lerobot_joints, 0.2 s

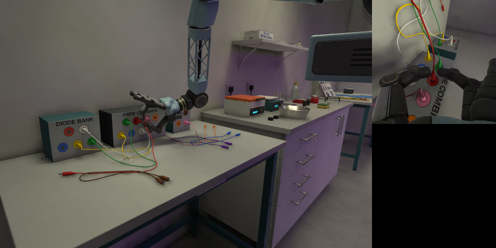R joints -3 71 -18 95 -70 -79 13, 817 102 106, 42 83 -36, 4 38 92, 13, tips 0 -19 157, 30 125 157, 0 17 160, -30 125 157. Torso joints 709. Camera 68 702 330, 62 -74 -24, -76 -65 2
{"j1.pos": -2.7, "j2.pos": 71.2, "j3.pos": -18.3, "j4.pos": 94.6, "j5.pos": -70.1, "j6.pos": -79.3, "j7.pos": 13.1, "grip.pos": 9, "thumb_x.pos": 0.0, "thumb_y.pos": -19.5, "thumb_z.pos": 157.0, "index_x.pos": 30.3, "index_y.pos": 124.9, "index_z.pos": 156.6, "middle_x.pos": 0.0, "middle_y.pos": 17.0, "middle_z.pos": 160.1, "ring_x.pos": -30.3, "ring_y.pos": 124.9, "ring_z.pos": 156.8, "t1.pos": 708.7}

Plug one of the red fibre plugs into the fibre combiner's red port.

{"j1.pos": -3.2, "j2.pos": 70.1, "j3.pos": -17.4, "j4.pos": 98.5, "j5.pos": -65.3, "j6.pos": -77.6, "j7.pos": 9.1, "grip.pos": 8, "thumb_x.pos": 0.0, "thumb_y.pos": -19.2, "thumb_z.pos": 157.3, "index_x.pos": 30.3, "index_y.pos": 124.8, "index_z.pos": 156.7, "middle_x.pos": 0.0, "middle_y.pos": 17.1, "middle_z.pos": 159.9, "ring_x.pos": -30.3, "ring_y.pos": 124.3, "ring_z.pos": 156.5, "t1.pos": 708.6}
